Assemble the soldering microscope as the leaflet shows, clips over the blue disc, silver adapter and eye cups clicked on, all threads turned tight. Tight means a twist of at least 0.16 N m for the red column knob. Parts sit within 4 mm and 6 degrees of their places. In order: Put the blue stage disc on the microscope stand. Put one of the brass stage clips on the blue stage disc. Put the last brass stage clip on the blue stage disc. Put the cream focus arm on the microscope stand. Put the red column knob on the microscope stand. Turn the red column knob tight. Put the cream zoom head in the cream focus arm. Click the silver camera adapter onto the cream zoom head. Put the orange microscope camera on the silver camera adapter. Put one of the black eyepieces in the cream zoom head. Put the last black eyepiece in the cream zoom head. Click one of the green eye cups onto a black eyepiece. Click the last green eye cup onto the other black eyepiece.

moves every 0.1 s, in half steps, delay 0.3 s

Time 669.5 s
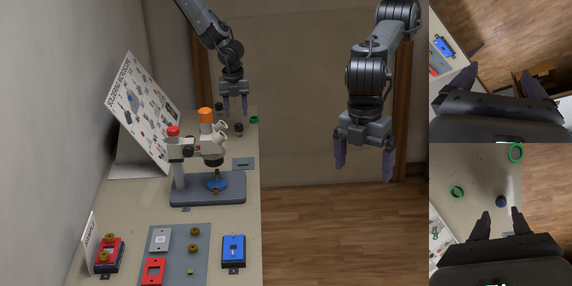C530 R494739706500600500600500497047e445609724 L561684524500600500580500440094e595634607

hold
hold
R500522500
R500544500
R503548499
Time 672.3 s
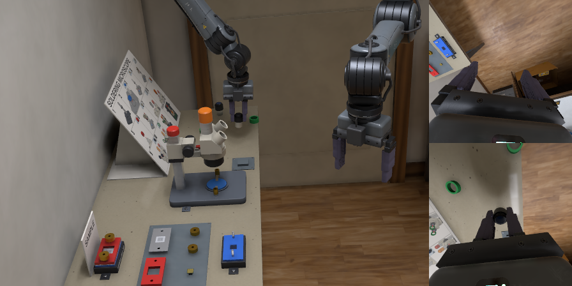C530 R496739699492600500600508496028e448614721 L560684524500600500580500440094e595634607

R515448408503500524500
R515446408503500524500
R512446408500500525500
R512446408500500525500
R509448406502500526500
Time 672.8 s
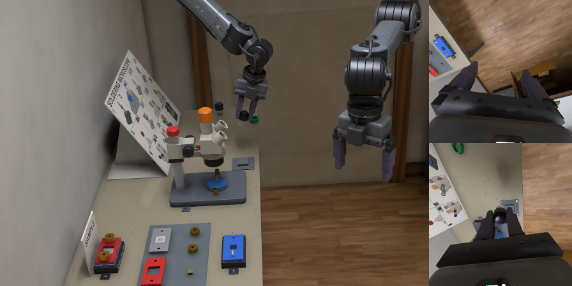C530 R500725673469595501595531497028e455621713 L560684523500600500580500440094e595634607

R502452405502502526500
R488456402500500525500
R476462400501500528500
R466470408502500526500
R463478418500500521500
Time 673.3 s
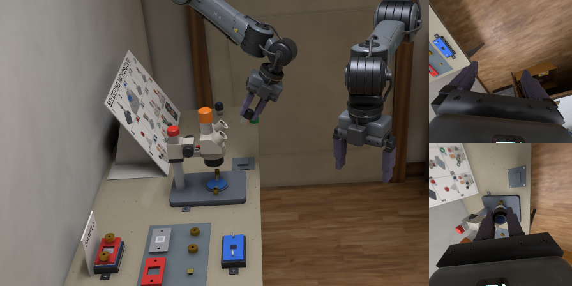C530 R503710648448585503585552497028e468629701 L561684524500600500580500440094e595634607

R464486437500500516500
R474492456500500512500
R485496473501500507500
R490498485500498504500
R495498493
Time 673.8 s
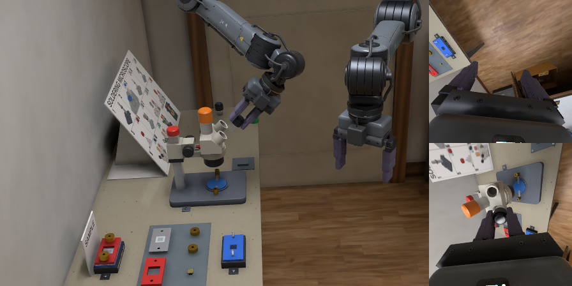C530 R494703624431572503572569497028e474629682 L560684523500600500580500440094e595634607

hold
hold
hold
R497504501
R493506501
R493508501
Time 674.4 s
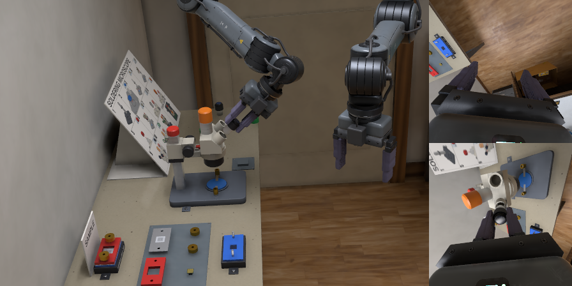C530 R492702620428570503569572497028e474629679 L561684523500600500580500440094e595634607

R493508501
R493508501
R491508500
R493508501
R493506501
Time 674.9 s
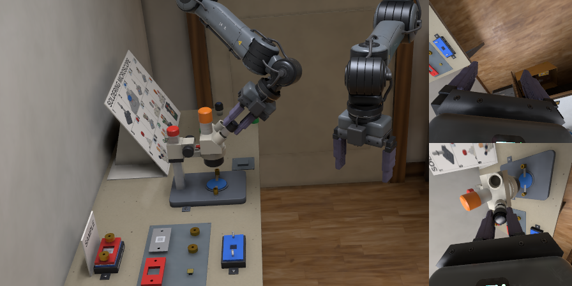C530 R490704620428570503569572497028e474628679 L560684523500600500580500440094e595634607

R493506501
R491508500
R491508500
R493508501
R493508501
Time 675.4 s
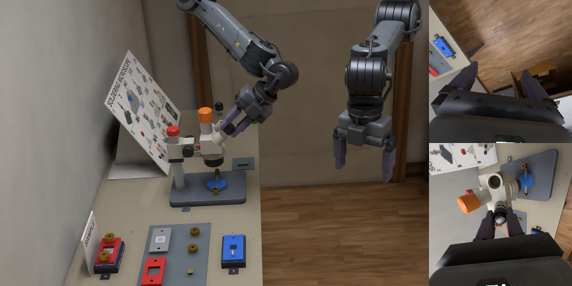C530 R488706620428570503569572497028e473628679 L560684523500600500580500440094e595634607

R493506501
R491506500
R493506501
R493506501
hold
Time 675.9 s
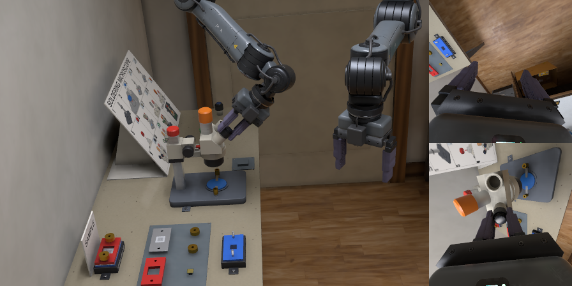C530 R486708620428570503570572497028e473628678 L560684523500600500580500440094e595634607

R500500500
R499500502
hold
hold
hold
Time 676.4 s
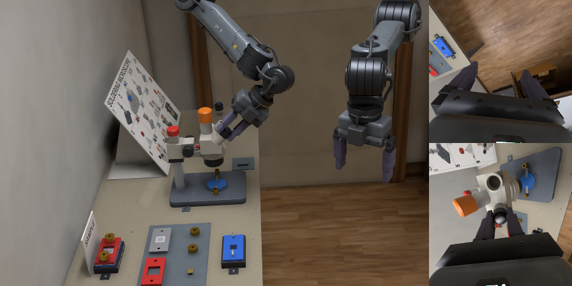C530 R486708620428570503570572497028e473628678 L560684523500600500580500440094e595634607

hold
R500500500500500500510
hold
hold
R499500502
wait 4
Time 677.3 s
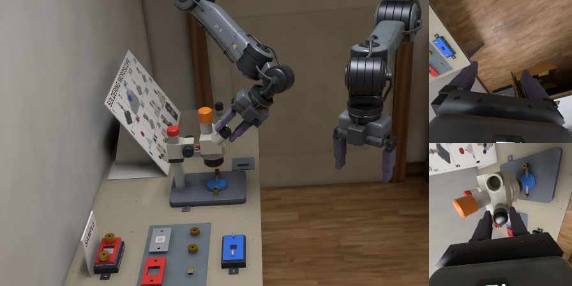C530 R485708620428570503570572497038e472628678 L560684523500600500580500440094e595634607

R531472506498502499506
R559448517497504498500
R556464552495510493500
R537490587493518487500
R524504605492522486500
R521506606492522486500
R516512603490522485500
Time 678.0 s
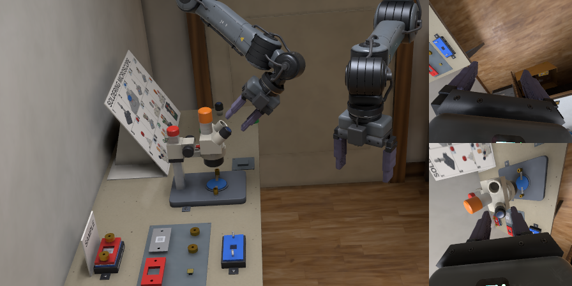C530 R495701625430572503572570493044e473629683 L561684523500600500580500440094e595634607

R508518605490522485500
R498526602491522483500
R491530598491522483500
R483534596490520485500
R479538596492520486500
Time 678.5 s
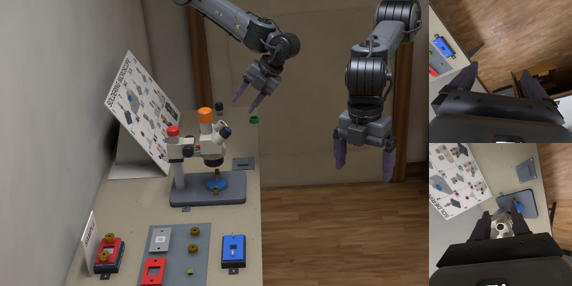C530 R499704654443581510577557472044e466628704 L560684523500600500580500440094e595634607

R477538595492522486500
R478538593491520483500
R477538595491520483500
R478536593490522485500
R478536593490522485500
